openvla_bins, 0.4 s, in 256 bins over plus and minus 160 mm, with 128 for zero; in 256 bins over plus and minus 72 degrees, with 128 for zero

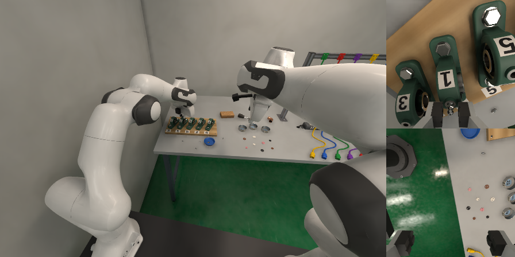R 270 -69 692, -10 69 72, 26 -68 69, 80. L -79 -94 1096, 0 77 63, 78 40 -48, 16. Camera 725, 0 -77 -64

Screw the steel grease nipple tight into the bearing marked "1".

128 128 128 128 128 128 255 128 128 128 128 120 122 45
